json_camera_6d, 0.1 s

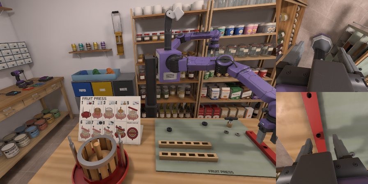R 668 252 674, 6 91 40, -99 2 11, 57. L 769 -367 1345, 7 91 40, 18 38 -91, 94. Base. Camera 625, -7 -91 -40
{"right": {"position": [0.668, 0.252, 0.674], "rotation": [-0.094, 0.408, -0.908, -0.994, 0.021, 0.112], "gripper": 0.057}, "left": {"position": [0.769, -0.367, 1.345], "rotation": [0.982, -0.136, 0.133, 0.176, 0.384, -0.907], "gripper": 0.094}, "base": [0.000, 0.000, 0.000]}

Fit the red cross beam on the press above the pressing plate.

{"right": {"position": [0.683, 0.258, 0.680], "rotation": [-0.097, 0.407, -0.908, -0.993, 0.025, 0.117], "gripper": 0.059}, "left": {"position": [0.768, -0.367, 1.345], "rotation": [0.982, -0.136, 0.133, 0.176, 0.384, -0.907], "gripper": 0.094}, "base": [0.000, 0.000, 0.000]}
